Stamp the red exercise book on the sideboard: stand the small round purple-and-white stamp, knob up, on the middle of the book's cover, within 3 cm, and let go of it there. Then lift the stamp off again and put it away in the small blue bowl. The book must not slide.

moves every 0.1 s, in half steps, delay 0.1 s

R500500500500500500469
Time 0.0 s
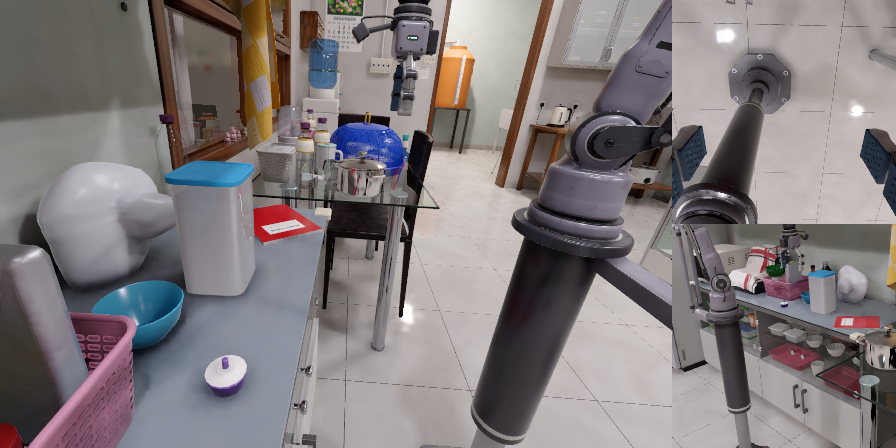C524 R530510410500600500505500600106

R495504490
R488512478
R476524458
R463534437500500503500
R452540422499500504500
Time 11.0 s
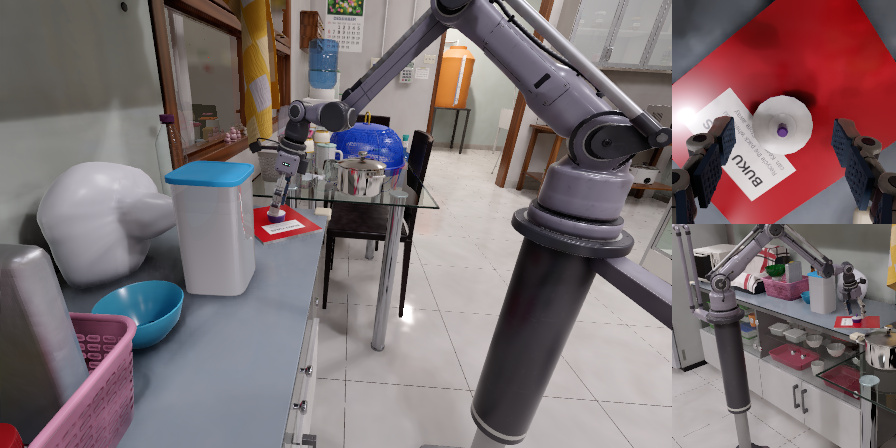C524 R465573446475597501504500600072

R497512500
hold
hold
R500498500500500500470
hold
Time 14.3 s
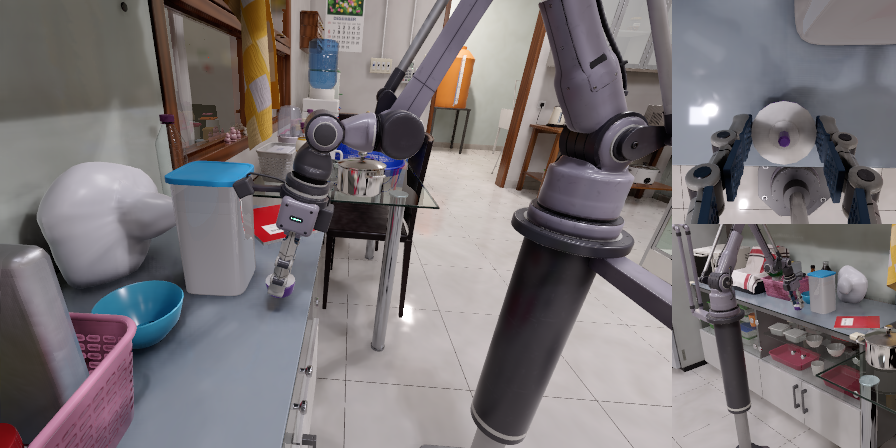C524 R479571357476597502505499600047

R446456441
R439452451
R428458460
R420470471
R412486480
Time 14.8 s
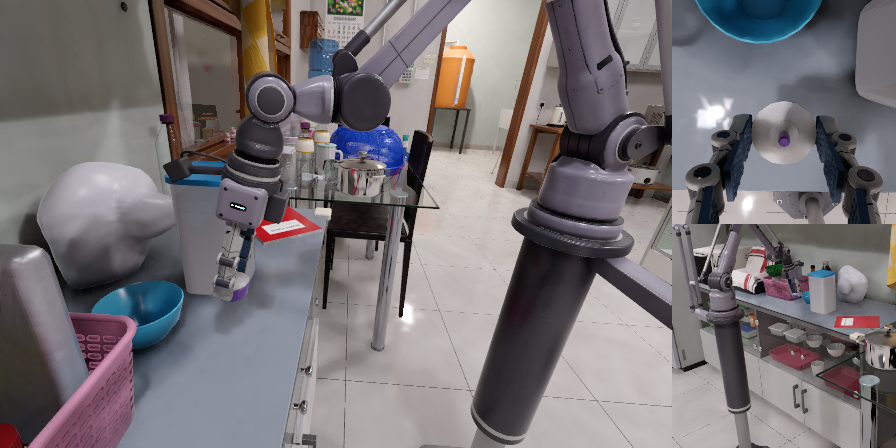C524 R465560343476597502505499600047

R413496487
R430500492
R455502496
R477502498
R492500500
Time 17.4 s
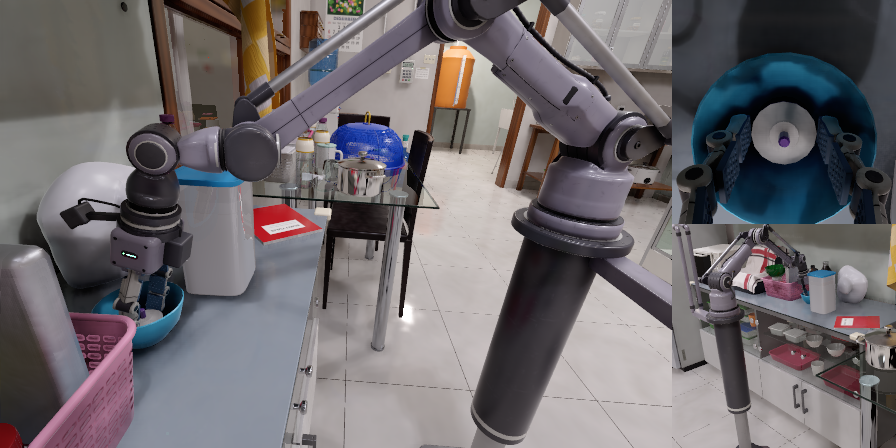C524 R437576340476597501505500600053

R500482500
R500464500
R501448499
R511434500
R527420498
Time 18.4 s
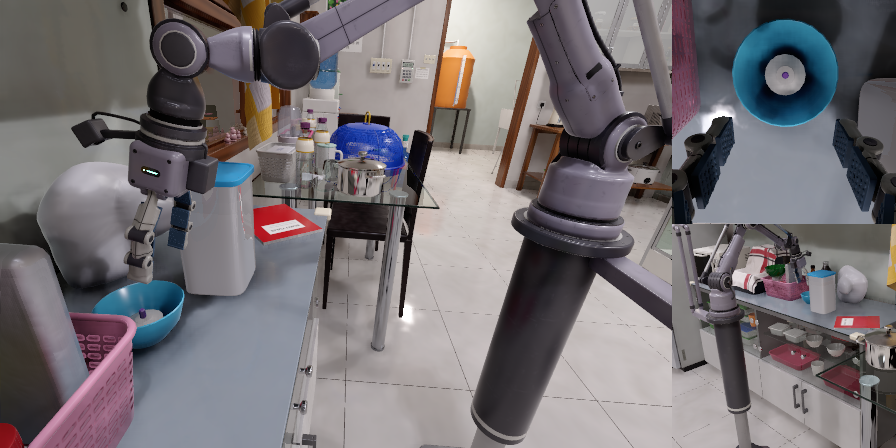C524 R450549339476597501504500600075

R508492500
R503498500
hold
hold
hold
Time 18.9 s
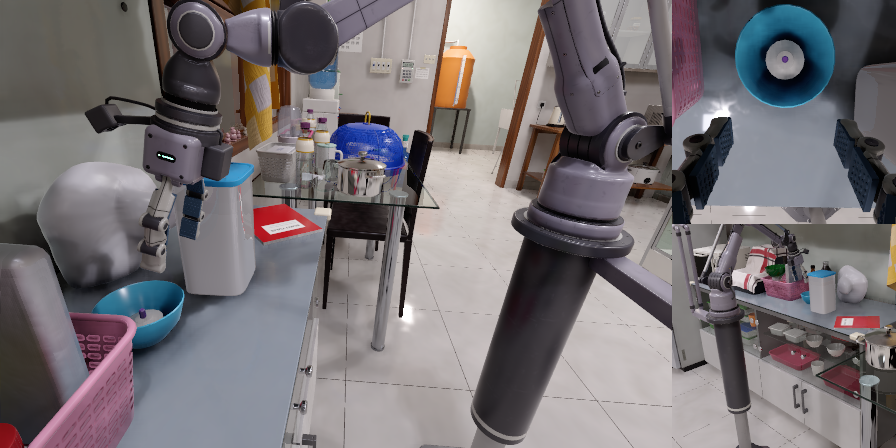C524 R452547339476597501505500600075

hold
hold
hold
hold
hold
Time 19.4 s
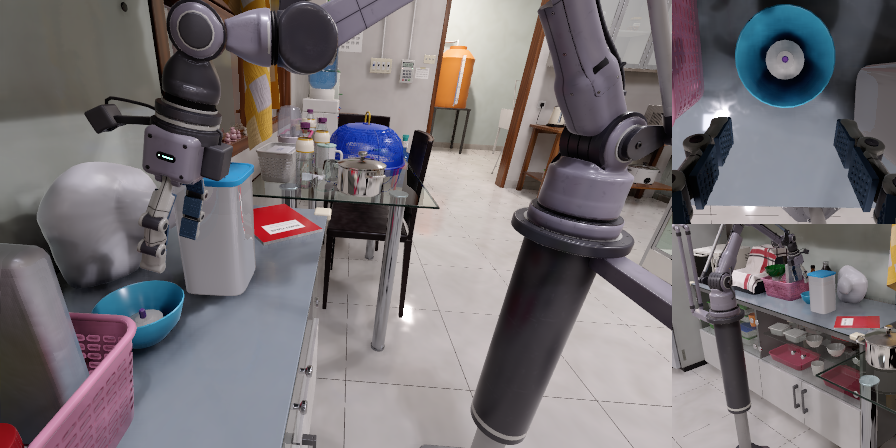C524 R452547339476597501505500600075

done
